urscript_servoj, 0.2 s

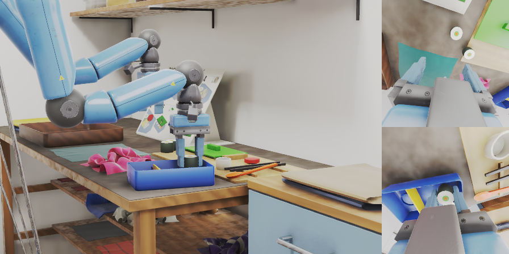R joints 13 4 105 0 -109 -85, 446 -302 49, 0 0 -100, 95 -31 0, 38. L joints -7 30 85 0 -115 7, 593 150 140, 0 0 -100, 0 -100 0, 94. Torso joints 677. Base. Camera -428 -1612 344, 55 82 -13, 83 -56 -1
servoj([0.2294, 0.0752, 1.8356, -0.0038, -1.9110, -1.4902]) # right
rq_move(153) # right
servoj([-0.1278, 0.5220, 1.4791, 0.0001, -2.0013, 0.1284]) # left
rq_move(0) # left
set_torso([0.677])
set_base([0.000, 0.000, 0.0000])

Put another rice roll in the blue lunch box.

servoj([0.2286, 0.0726, 1.8334, -0.0039, -1.9049, -1.4891]) # right
rq_move(154) # right
